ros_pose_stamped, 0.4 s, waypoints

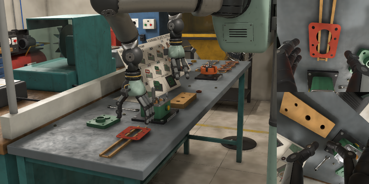R 400 -226 149, 0 3 -100, -61 80 2, 17, tips 0 -19 145, 23 102 130, 0 16 147, -23 102 129. L 416 192 77, 1 1 -100, 100 0 1, 108, tips 0 64 145, 23 -62 147, 0 -62 147, -23 -62 147. Base. Camera -183 1358 511, 43 -87 -25, -90 -43 -4
right_pose: {position: {x: 0.4003, y: -0.2258, z: 0.1494}, orientation: {x: -0.320, y: 0.947, z: 0.012, w: 0.004}}
right_gripper: {position: 0.0174}
right_thumb: {thumb_x: 0.0000, thumb_y: -0.0186, thumb_z: 0.1451}
right_index: {index_x: 0.0230, index_y: 0.1018, index_z: 0.1298}
right_middle: {middle_x: 0.0000, middle_y: 0.0165, middle_z: 0.1468}
right_ring: {ring_x: -0.0230, ring_y: 0.1024, ring_z: 0.1294}
left_pose: {position: {x: 0.4165, y: 0.1922, z: 0.0765}, orientation: {x: 0.706, y: 0.708, z: 0.007, w: 0.002}}
left_gripper: {position: 0.1082}
left_thumb: {thumb_x: 0.0000, thumb_y: 0.0636, thumb_z: 0.1453}
left_index: {index_x: 0.0230, index_y: -0.0625, index_z: 0.1469}
left_middle: {middle_x: 0.0000, middle_y: -0.0623, middle_z: 0.1470}
left_ring: {ring_x: -0.0230, ring_y: -0.0625, ring_z: 0.1472}
base: {forward: 0.0000, left: 0.0000, turn_left: 0.000}

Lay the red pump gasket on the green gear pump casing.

right_pose: {position: {x: 0.4065, y: -0.3831, z: 0.1700}, orientation: {x: -0.339, y: 0.941, z: 0.003, w: -0.001}}
right_gripper: {position: 0.0180}
right_thumb: {thumb_x: 0.0000, thumb_y: -0.0192, thumb_z: 0.1451}
right_index: {index_x: 0.0230, index_y: 0.1024, index_z: 0.1292}
right_middle: {middle_x: 0.0000, middle_y: 0.0173, middle_z: 0.1468}
right_ring: {ring_x: -0.0230, ring_y: 0.1016, ring_z: 0.1297}
left_pose: {position: {x: 0.4166, y: 0.1909, z: 0.0767}, orientation: {x: 0.706, y: 0.708, z: 0.007, w: 0.002}}
left_gripper: {position: 0.1097}
left_thumb: {thumb_x: 0.0000, thumb_y: 0.0649, thumb_z: 0.1448}
left_index: {index_x: 0.0230, index_y: -0.0634, index_z: 0.1466}
left_middle: {middle_x: 0.0000, middle_y: -0.0632, middle_z: 0.1468}
left_ring: {ring_x: -0.0230, ring_y: -0.0634, ring_z: 0.1470}
base: {forward: 0.0000, left: 0.0002, turn_left: 0.000}
